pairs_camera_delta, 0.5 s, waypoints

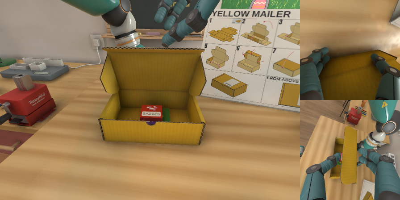R 30 -122 246, -61 49 62, -4 -80 60, 44, tips 0 -31 145, 12 30 147, -12 30 146. L -6 -19 452, 31 81 49, 94 -18 -29, 105, tips 0 62 146, 12 -60 147, -12 -60 147. Base. Head 0 32. Camera 267, 0 -85 -53

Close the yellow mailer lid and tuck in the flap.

R: position x=+9 y=-4 z=+46 rotation rx=-28.7 ry=+11.5 rz=-7.3 grip=+1 thumb thumb_x=+0 thumb_y=+0 thumb_z=+0 index index_x=+0 index_y=+0 index_z=+0 middle middle_x=+0 middle_y=+0 middle_z=+0 | L: position x=+0 y=+0 z=+0 grip=+1 thumb thumb_x=+0 thumb_y=+0 thumb_z=+0 index index_x=+0 index_y=+0 index_z=+0 middle middle_x=+0 middle_y=+0 middle_z=+0 | base forward=+0 left=+0 turn_left=+0.0
